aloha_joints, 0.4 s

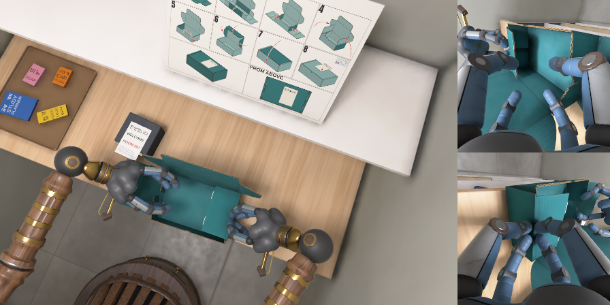R joints 48 19 -35 74 55 -102 -61, 605 -269 89, -2 72 -69, 65 54 54, 17, tips 0 -18 179, 17 -1 178, 0 18 179, -18 0 179. L joints -24 8 22 84 54 -86 -40, 599 -44 116, 4 -84 -54, -74 34 -58, 76, tips 0 48 179, 48 0 179, 0 -47 179, -41 0 177. Torso joints 565. Base. Camera 573 -261 1134, 21 8 -97, 35 -94 0
[-0.426, 0.133, 0.380, 1.461, 0.946, -1.500, -0.703, 0.39, 0.000, 0.048, 0.179, 0.048, 0.000, 0.179, 0.000, -0.047, 0.179, -0.041, 0.000, 0.177, 0.841, 0.327, -0.603, 1.288, 0.966, -1.773, -1.060, 0.09, 0.000, -0.018, 0.179, 0.017, -0.001, 0.178, 0.000, 0.018, 0.179, -0.018, 0.000, 0.179, 0.565, 0.000, 0.000, 0.000]

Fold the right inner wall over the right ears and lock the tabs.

[-0.425, 0.138, 0.380, 1.428, 0.958, -1.476, -0.748, 0.39, 0.000, 0.048, 0.179, 0.048, 0.000, 0.179, 0.000, -0.047, 0.179, -0.068, 0.007, 0.181, 0.841, 0.317, -0.611, 1.286, 0.941, -1.751, -1.073, 0.09, 0.000, -0.018, 0.179, 0.009, -0.025, 0.173, 0.000, 0.018, 0.179, -0.018, 0.000, 0.179, 0.563, 0.000, 0.000, 0.000]
